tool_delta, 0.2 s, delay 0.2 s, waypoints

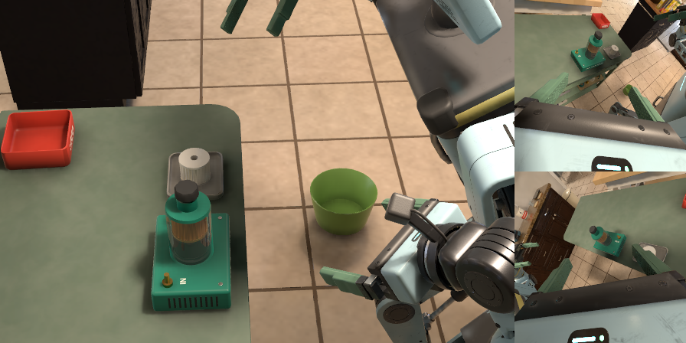R -12 662 1066, -43 57 -70, -61 40 69, 110. L 122 696 644, -54 53 65, 66 -21 72, 110. Base. Camera 1786, 0 67 74, 100 0 0

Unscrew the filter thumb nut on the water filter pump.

R501498512500500500492 L500500500 B500499500
